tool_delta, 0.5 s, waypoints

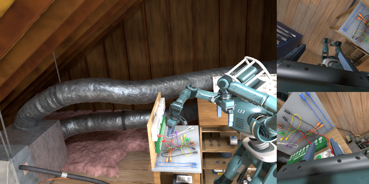R 133 790 1396, -24 96 16, -57 -1 -82, 48. L 399 590 1133, 0 100 0, -14 0 99, 110. Base. Camera 1038, -4 32 95, 99 11 0

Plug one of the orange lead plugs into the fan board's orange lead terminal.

R539478530507525536500 L500500500 B500500500
